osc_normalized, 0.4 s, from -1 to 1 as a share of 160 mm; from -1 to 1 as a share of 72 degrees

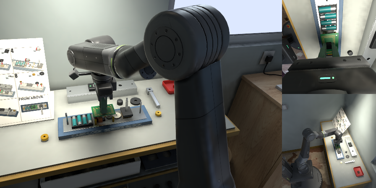R 559 161 88, 0 0 -100, 100 0 0, 17. Base. Camera -51 255 587, 76 -29 -58, -31 -95 7

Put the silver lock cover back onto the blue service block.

[-0.004, -0.004, -0.034, 0.000, 0.000, 0.000, 1.00, 0.000, 0.000, 0.000]
